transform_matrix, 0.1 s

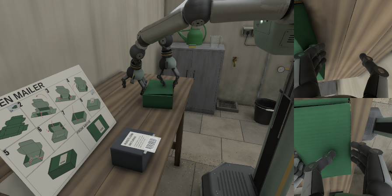R 538 2 101, -11 0 -99, -99 -5 11, 39, tips 0 -29 144, 23 28 146, 0 28 146, -23 28 147. L 735 39 70, 21 -29 -93, 98 6 21, 90, tips 0 54 145, 23 -53 147, 0 -53 147, -23 -54 147. Base. Camera 441 958 460, 21 -88 -43, -97 -22 -1
right matrix: 0.047 -0.992 -0.114 0.538 -0.999 -0.047 0.001 0.002 -0.006 0.114 -0.993 0.101; gripper: 0.039; thumb: 0.000 -0.029 0.144; index: 0.023 0.028 0.146; middle: 0.000 0.028 0.146; ring: -0.023 0.028 0.147
left matrix: 0.010 0.977 0.215 0.735 0.954 0.055 -0.295 0.039 -0.299 0.208 -0.931 0.070; gripper: 0.090; thumb: 0.000 0.054 0.145; index: 0.023 -0.053 0.147; middle: 0.000 -0.053 0.147; ring: -0.023 -0.054 0.147
base: 0.000 0.000 0.000

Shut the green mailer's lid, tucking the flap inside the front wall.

right matrix: 0.047 -0.978 -0.204 0.536 -0.999 -0.048 -0.002 0.003 -0.008 0.204 -0.979 0.093; gripper: 0.045; thumb: 0.000 -0.033 0.145; index: 0.023 0.030 0.147; middle: 0.000 0.030 0.146; ring: -0.023 0.030 0.147
left matrix: 0.011 0.976 0.216 0.735 0.954 0.054 -0.294 0.039 -0.299 0.210 -0.931 0.070; thumb: 0.000 0.055 0.145; index: 0.023 -0.054 0.147; ring: -0.023 -0.055 0.146
